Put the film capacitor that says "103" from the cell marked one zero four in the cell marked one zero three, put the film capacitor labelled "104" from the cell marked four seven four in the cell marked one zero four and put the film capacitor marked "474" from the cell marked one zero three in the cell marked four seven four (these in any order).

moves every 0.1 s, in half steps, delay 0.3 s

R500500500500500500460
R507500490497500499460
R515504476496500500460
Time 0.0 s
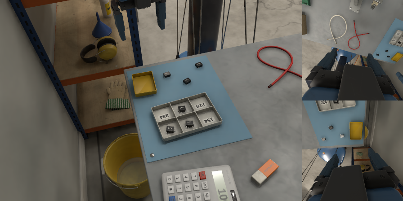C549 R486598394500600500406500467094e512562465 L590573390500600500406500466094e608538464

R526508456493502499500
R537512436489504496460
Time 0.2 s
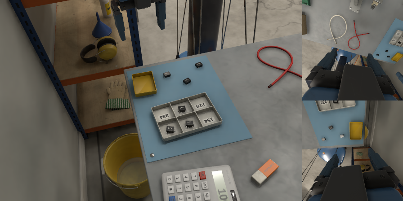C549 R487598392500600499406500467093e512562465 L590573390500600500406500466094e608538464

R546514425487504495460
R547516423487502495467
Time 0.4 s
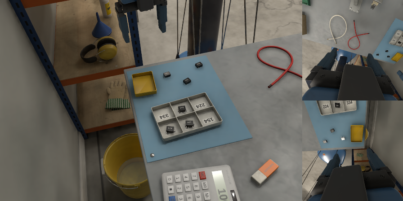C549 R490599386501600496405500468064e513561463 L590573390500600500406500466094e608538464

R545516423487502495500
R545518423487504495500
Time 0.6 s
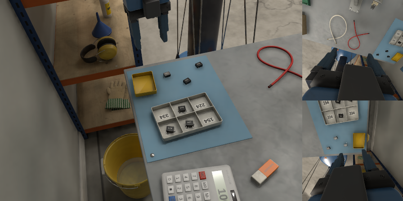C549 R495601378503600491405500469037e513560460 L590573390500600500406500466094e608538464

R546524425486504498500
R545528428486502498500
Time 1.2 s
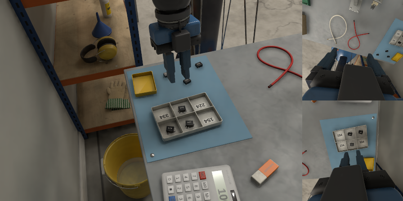C549 R508608356506598479404500471024e516555448 L590573390500600500406500466094e608538464

hold
R498498501
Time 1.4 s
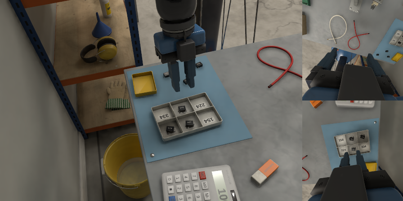C549 R509611354506597478404500472024e516554447 L590574390500600500406500466094e608538464

hold
R500506500 L500504500
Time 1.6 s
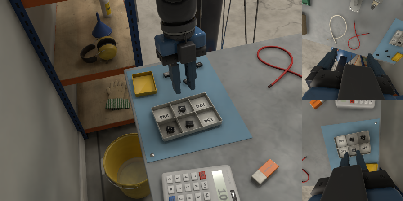C549 R509611354506597477404500472024e516554447 L590573390500600500406500466094e608538464

R500518500e500518500 L500518500e500518500
R500534500e500536500 L500536500e500536500
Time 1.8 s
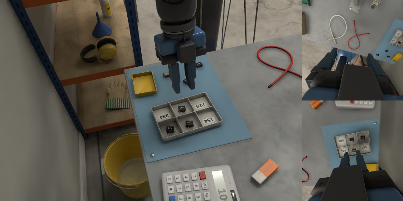C549 R509611354506597477404500472024e516554447 L590573390500600500406500466094e608538464

R500544500e500544500 L501546502e501546502
R500546500e500542500 L500544500e501544502
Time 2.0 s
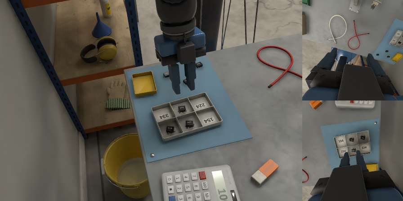C549 R509614354507597477404500472024e516556447 L590576390500600500406500466094e608540465

R500538500e500540500 L500538500e500540500
R500524500e500534500 L500524500e499532498
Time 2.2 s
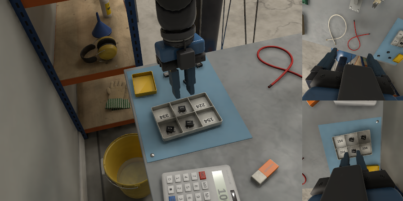C549 R509618354507597477404500472024e516560447 L590580390500600500406500466094e608545465

hold
hold
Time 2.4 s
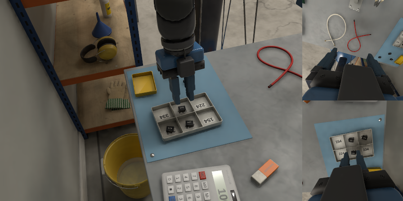C549 R509623354507597477404500472024e516565447 L590586390500600500406500466094e608549465

hold
hold
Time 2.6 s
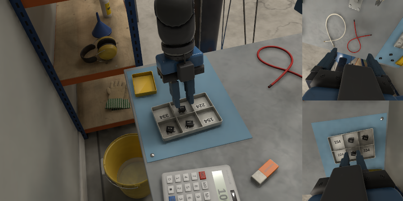C549 R509624354506597477404500472024e516567447 L590586390500600500406500466094e608551464

hold
R500508500
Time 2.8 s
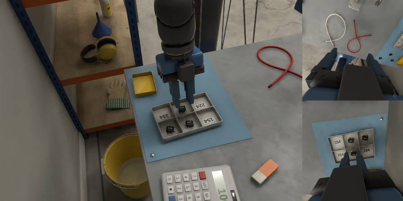C549 R509624354506597477404500472024e516567447 L590586390500600500406500466094e608551464

R498518501
R498524501
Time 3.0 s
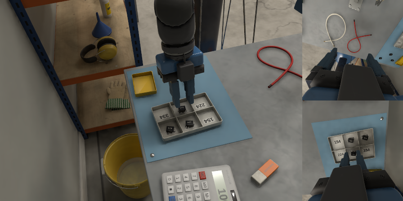C549 R509624354506597477404500472024e516567447 L590586390500600500406500466094e608551464

R498524501
R500520500
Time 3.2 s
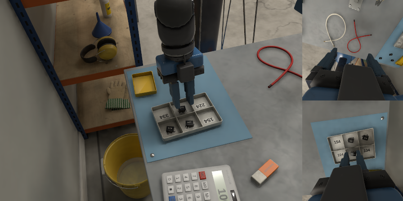C549 R509626354506597477404500472024e516567447 L590586390500600500406500466094e608551464

R500514500
R500508500
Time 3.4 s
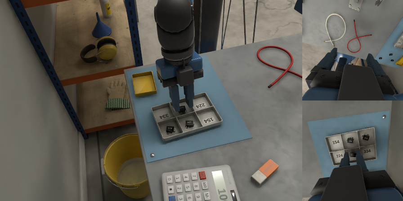C549 R509629354507597477404500472024e516567447 L590586390500600500406500466094e608551464

hold
hold
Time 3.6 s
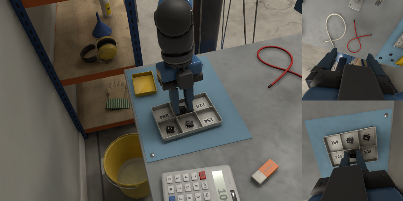C549 R509630354507597477404500472024e516567447 L590586390500600500406500466094e608551464

R501498502500500500489
hold
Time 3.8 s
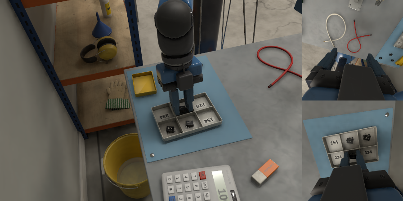C549 R509631354507597477404500472024e516567447 L590586390500600500406500466094e608551464

hold
hold
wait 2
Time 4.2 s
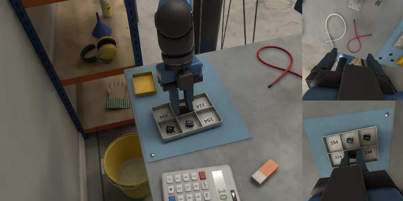C549 R509631354507597477404500472024e516567447 L590586390500600500406500466094e608551464

hold
hold
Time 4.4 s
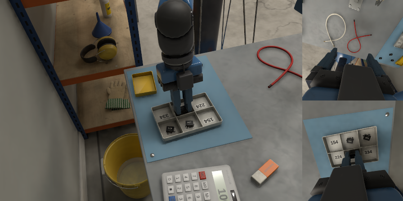C549 R509631354507597477404500472017e516567447 L590586390500600500406500466094e608551464

R500482500
R497464499
R490458498
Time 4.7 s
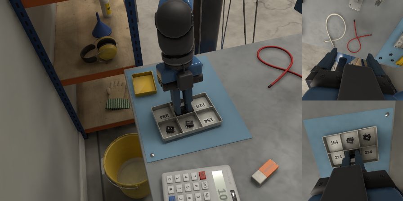C549 R509631354507597477404500472017e516567447 L590586390500600500406500466094e608551464

R480464494
R463480490
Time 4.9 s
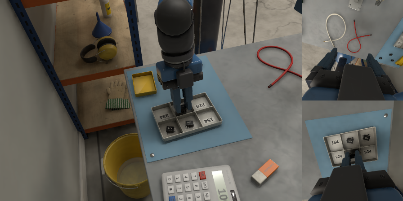C549 R509627354506597477404500472017e516567447 L590586390500600500406500466094e608551464

R452494486
R457504486
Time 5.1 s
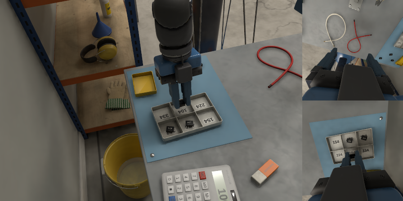C549 R506622353507597477404500472017e515566446 L590586390500600500406500466094e608551464

R465506491
R481504497
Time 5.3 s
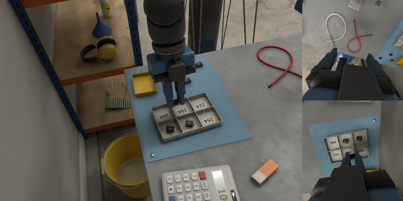C549 R501622352507597477404500472017e513565444 L590586390500600500406500466094e608551464

R496500500 L501500502
hold
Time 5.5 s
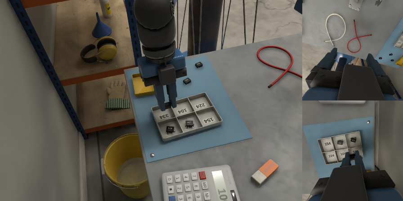C549 R497623351507597477404500472017e511564443 L590586390500600500406500466094e608551464

hold
R500500500
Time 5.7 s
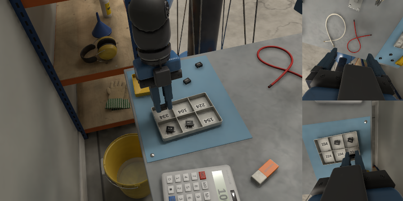C549 R497623351507597477404500472017e511564442 L590586390500600500406500466094e608551464

hold
R500502500
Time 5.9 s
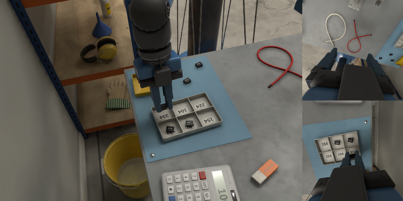C549 R497623351506597477404500472017e511564442 L590586390500600500406500466094e608551464

R500510500
R500520500
R501526502
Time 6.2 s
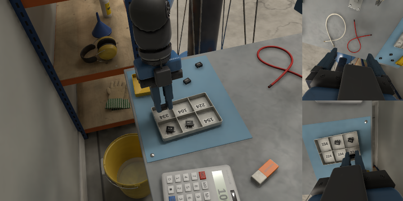C549 R497623351507597477404500472017e511564442 L590586390500600500406500466094e608551464

R500526500
R500522500
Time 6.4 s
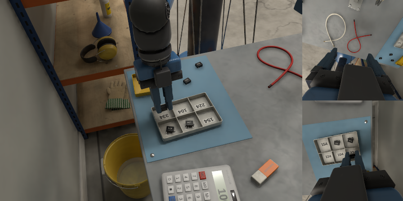C549 R497625351507597477404500472017e511563442 L590586390500600500406500466094e608551464

R501514502500500500510
R501506502500500500508
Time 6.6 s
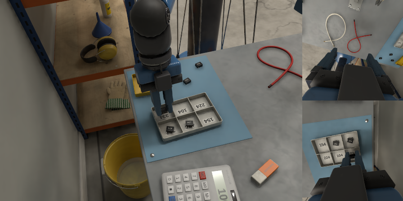C549 R497629351507597477404500472017e511563442 L590586390500600500406500466094e608551464

hold
hold
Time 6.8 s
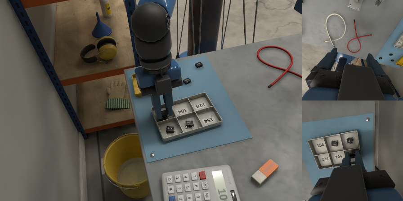C549 R497630351507597477404500472017e511563442 L590586390500600500406500466094e608551464

hold
R500500500
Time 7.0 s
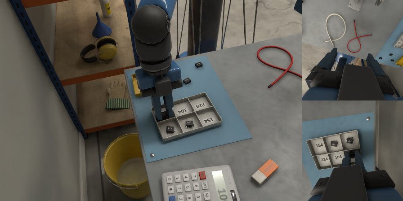C549 R497631351507597477404500472017e511563442 L590586390500600500406500466094e608551464

hold
hold
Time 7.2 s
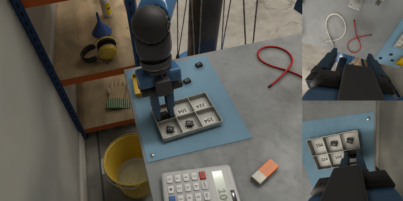C549 R497631351507597477404500472025e511563442 L590586390500600500406500466094e608551464

R500480500
R502462499
R513460494
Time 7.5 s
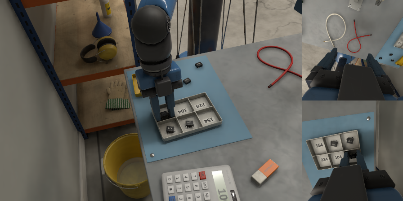C549 R497631351507597477404500472025e511563442 L590586390500600500406500466094e608551464

R527466486
R548478475
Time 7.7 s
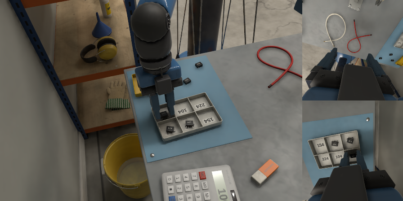C549 R497626351507597477404500472025e511563442 L590586390500600500406500466094e608551464

R562494468
R556504469
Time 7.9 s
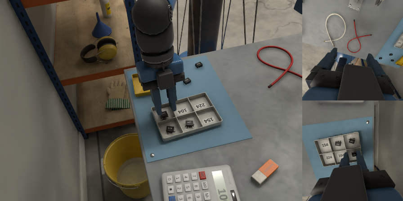C549 R501622349507597477404500472025e512563441 L590586390500600500406500466094e608551464

R542506477
R523502488
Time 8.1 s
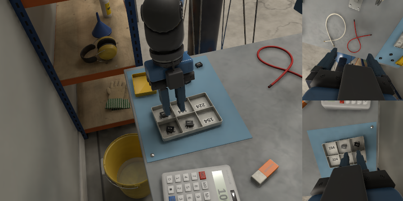C549 R507622346506597477404500472025e514561438 L590586390500600500406500466094e608551464

R505500498
hold
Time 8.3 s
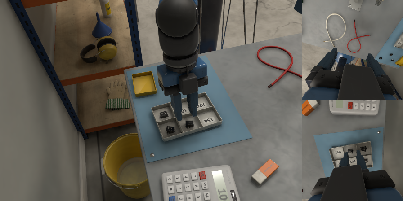C549 R512623343506597477404500472025e516559436 L590586390500600500406500466094e608551464

hold
R500500500
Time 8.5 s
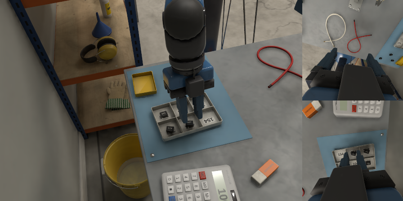C549 R512623343506597477404500472025e517559435 L590586390500600500406500466094e608551464

hold
R500502500
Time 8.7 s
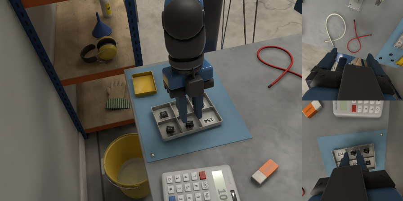C549 R512623343507597477404500472025e516559435 L590586390500600500406500466094e608551464

R500510500
R500520500
R500524500
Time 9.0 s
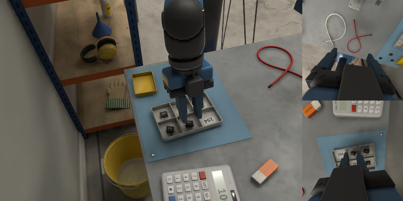C549 R512623342507597477404500472025e516559435 L590586390500600500406500466094e608551464

R500526500
R500522500
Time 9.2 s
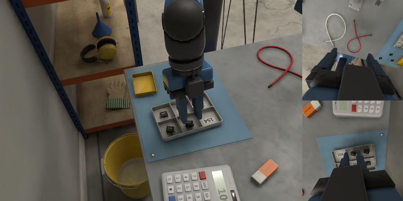C549 R512626342507597477404500472025e516559435 L590586390500600500406500466094e608551464

R500514500
R501506502
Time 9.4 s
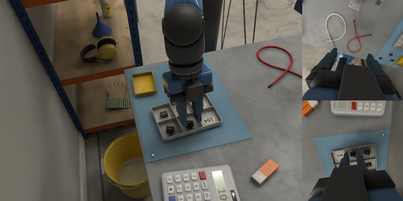C549 R512629342507597477404500472025e516558434 L590586390500600500406500466094e608551464

R501502502
R501500502500500500488
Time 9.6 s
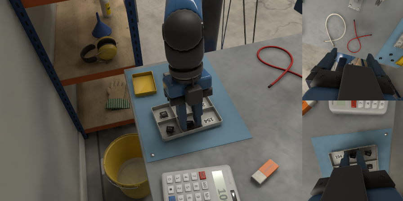C549 R512630342507597477404500472025e516558434 L590586390500600500406500466094e608551464

hold
hold
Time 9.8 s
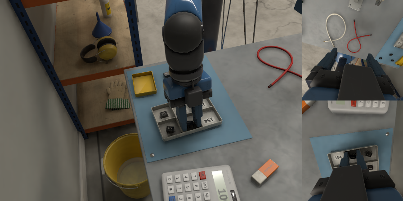C549 R512631342507597477404500472025e516558434 L590586390500600500406500466094e608551464

hold
hold
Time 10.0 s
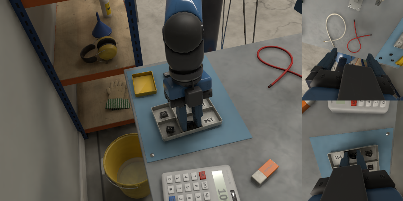C549 R512631342507597477404500472025e516558434 L590586390500600500406500466094e608551464

hold
hold
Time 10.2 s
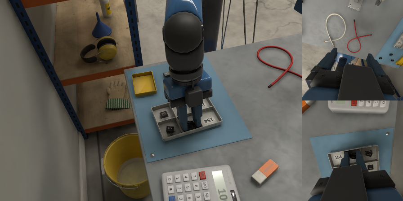C549 R512631342507597477404500472017e516558434 L590586390500600500406500466094e608551464

hold
R500480500
R498462501
R496460511
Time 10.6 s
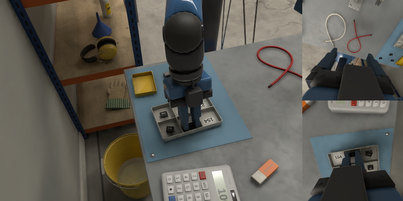C549 R512631342507597477404500472017e516558434 L590586390500600500406500466094e608551464

R494466522
R490480537
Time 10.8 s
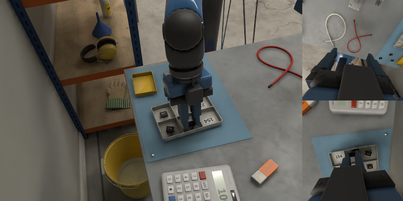C549 R512627342507597477404500472017e516559435 L590586390500600500406500466094e608551464

R486494548
R486504543
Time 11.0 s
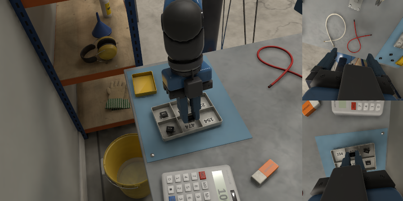C549 R511622346507597477404500472017e516561438 L590586390500600500406500466094e608551464

R490506533
R495506518
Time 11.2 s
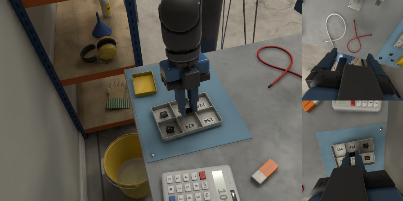C549 R510622350507597477404500472017e516564443 L590586390500600500406500466094e608551464

hold
hold
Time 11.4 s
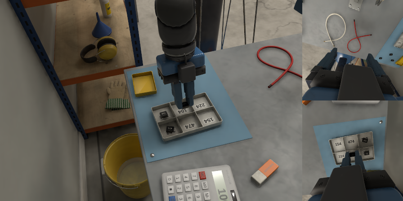C549 R509623354507597477404500472017e516567446 L590586390500600500406500466094e608551464

R500500500
hold
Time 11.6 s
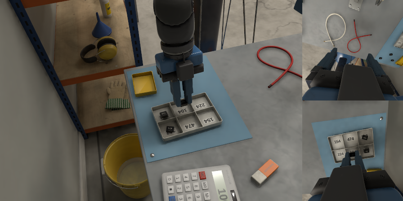C549 R509623354507597477404500472017e516567447 L590586390500600500406500466094e608551464

hold
hold
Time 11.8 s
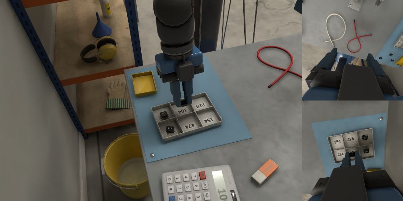C549 R509623354507597477404500472017e516567447 L590586390500600500406500466094e608551464

hold
R500510500
R500520500
R501526502
